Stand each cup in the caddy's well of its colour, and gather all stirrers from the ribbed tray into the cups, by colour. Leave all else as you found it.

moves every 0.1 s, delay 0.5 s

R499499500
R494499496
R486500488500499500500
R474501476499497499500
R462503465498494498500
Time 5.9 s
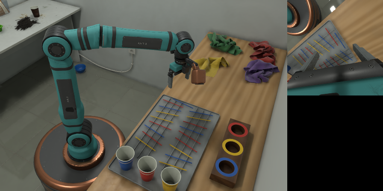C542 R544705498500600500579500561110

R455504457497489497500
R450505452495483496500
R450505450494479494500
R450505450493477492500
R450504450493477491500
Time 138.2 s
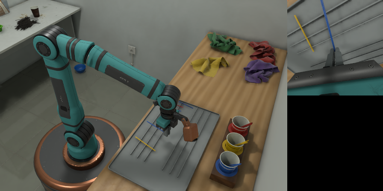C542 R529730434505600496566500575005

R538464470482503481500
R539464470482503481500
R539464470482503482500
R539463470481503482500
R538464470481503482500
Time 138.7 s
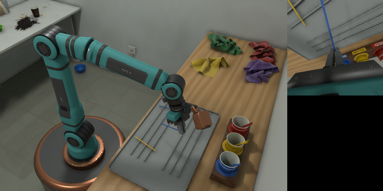C542 R544715423525594476569500573005

R538464470481503482500
R538465470481503482500
R540466469481503483500
R543468467481503483500
R547478464483503485500
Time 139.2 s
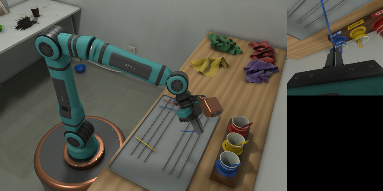C542 R560701411545576453572500569005

R550494463487502488500
R543518468491501493500
R530540478
R515552488
R505554495
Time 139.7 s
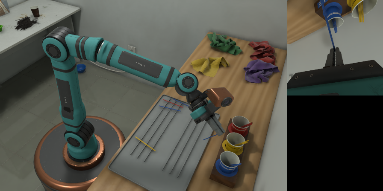C542 R576687398557549434575500566005

R500546498
R499538500
R499525500
R498513500
hold
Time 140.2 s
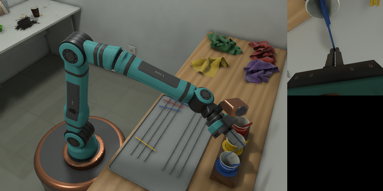C542 R592695387560535428577500564005

R498501500
hold
hold
hold
hold
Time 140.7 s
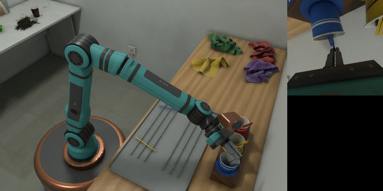C542 R593710386561534428576500565005

R498497502500500499514
R496495504
R492492510
R487489517500500500500
R480488531502499502500
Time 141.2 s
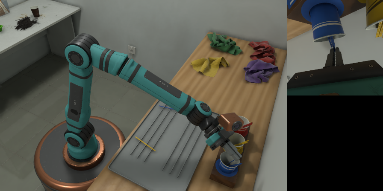C542 R592710386560534428576500564005

R475489544504498504500
R473495554508495507500
R472501557512493510500
R475506556515492513500
R477509553516491515500
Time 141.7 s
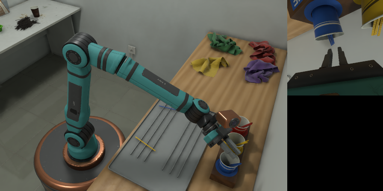C542 R590708390561534428576500564019

R479511552516490516500
R480511551516490517500
R480512551516490517500
R479512551515490518500
R478513551515490518500
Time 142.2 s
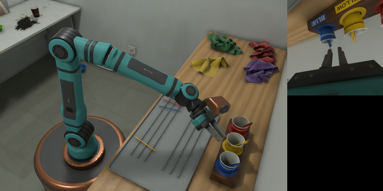C542 R580708411560550438572500570019

R478513551514490518500
R478512550514490519500
R478511550513490519500
R478511550513490519500
R477512550512490520500
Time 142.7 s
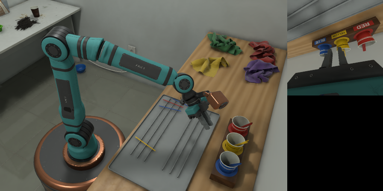C542 R571713431552575459562501579019

R477513549511490520500
R476514549511490521500
R476517549510491521500
R475521551509491520500
R476527549507493517500
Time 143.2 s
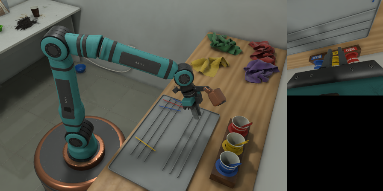C542 R562719453532593482549500587019

R478533545505495513500
R484537533503497508500
R490538520
R495533509
R497525503
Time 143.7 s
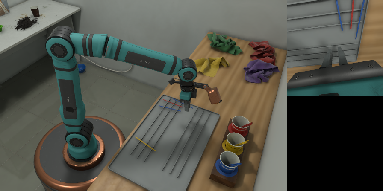C542 R553726472509599496537500593019

R499514501
R499506500
hold
hold
hold
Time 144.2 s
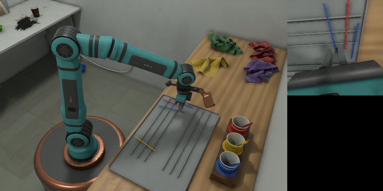C542 R548740483500600499534501594019

R499499500500500500488
hold
hold
hold
R499493500
R499483499
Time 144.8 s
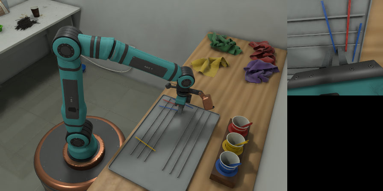C542 R548743483500600500534500594019

R502470491500501499500
R507459480499501497500
R514453466497503493500
R519453456495505488500
R522456450493508483500
R523460449491509480500
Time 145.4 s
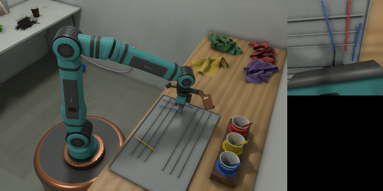C542 R549742483500600500534500594005

R523463448490510479500
R523465449489510479500
R523466448488510479500
R523467448487510479500
R522467447487510480500
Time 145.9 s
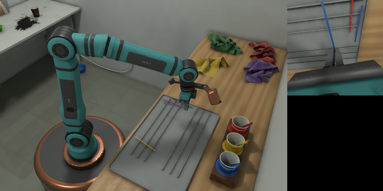C542 R554725470511599496539500592005

R522467447486510480500
R522467447486510480500
R521466447485510480500
R521466447485510481500
R520465447484510481500
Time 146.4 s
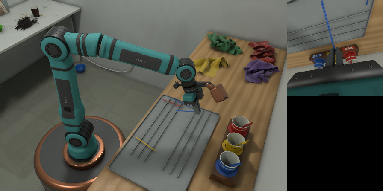C542 R564711449536591478551500586005

R521466447484510482500
R520467447483510482500
R522470445483509483500
R522473440483509485500
R523485438486507487500
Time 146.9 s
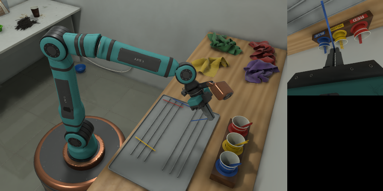C542 R574698427554572456563500578005

R524502438489506491500
R520524448493503494500
R513544465
R506554482
R501554493
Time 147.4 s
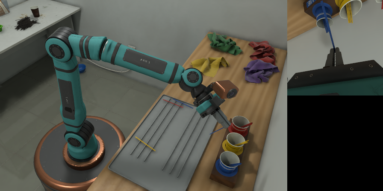C542 R583685405561546435573500568005

R500547498
R499538500
R499526500
hold
R498504500
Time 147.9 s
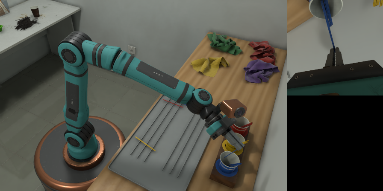C542 R590695386561535428576500565005

hold
hold
hold
R498498502500500500514
R495496504
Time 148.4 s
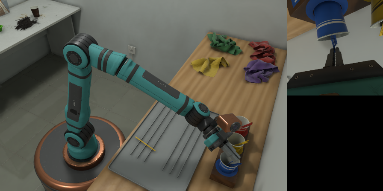C542 R591710385561534428576500565005

R490493508
R483489513
R470489520502500502500
R458492525506500504500
R451497526510499508500
R450502524514498512500
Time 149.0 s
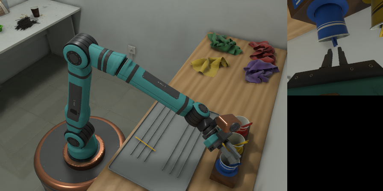C542 R590711385561534428576500565019

R454507521517497514500
R456510519518497515500
R457511518518497516500
R457512518518497516500
R456513518519497517500
